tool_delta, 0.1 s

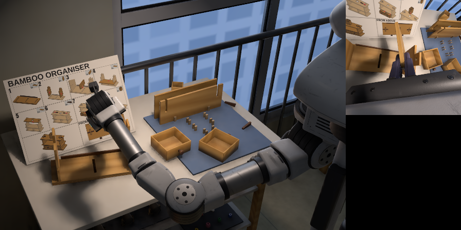R -173 870 1191, 0 73 69, 78 -43 46, 7. Base. Camera 1081, 2 58 82, 100 -3 0

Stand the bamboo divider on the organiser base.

R486457518504506518493 B500500500
